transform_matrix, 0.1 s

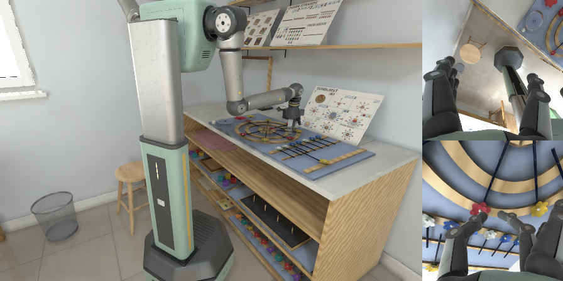R 460 -439 870, 11 0 -99, 99 -2 11, 17, tips 0 -19 145, 23 103 129, 0 16 147, -23 97 134. L 410 330 1316, 0 0 -100, 0 -100 0, 126, tips 0 76 145, 23 -74 147, 0 -74 147, -23 -74 147. Base. Camera -792 -690 1308, 78 50 -38, 53 -85 -2
right matrix: 0.016 0.994 0.110 0.460 1.000 -0.017 0.003 -0.439 0.005 0.110 -0.994 0.870; gripper: 0.017; thumb: 0.000 -0.019 0.145; index: 0.023 0.103 0.129; middle: 0.000 0.016 0.147; ring: -0.023 0.097 0.134
left matrix: 1.000 0.001 -0.002 0.410 0.001 -1.000 0.000 0.330 -0.002 0.000 -1.000 1.316; gripper: 0.126; thumb: 0.000 0.076 0.145; index: 0.023 -0.074 0.147; middle: 0.000 -0.074 0.147; ring: -0.023 -0.074 0.147
base: 0.000 0.000 0.000

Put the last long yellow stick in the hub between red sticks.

right matrix: 0.164 0.981 0.100 0.409 0.986 -0.162 -0.023 -0.475 -0.006 0.103 -0.995 0.871; thumb: 0.000 -0.018 0.145; index: 0.023 0.102 0.129; ring: -0.023 0.100 0.132
left matrix: 1.000 0.001 -0.003 0.411 0.001 -1.000 0.001 0.330 -0.003 -0.001 -1.000 1.315
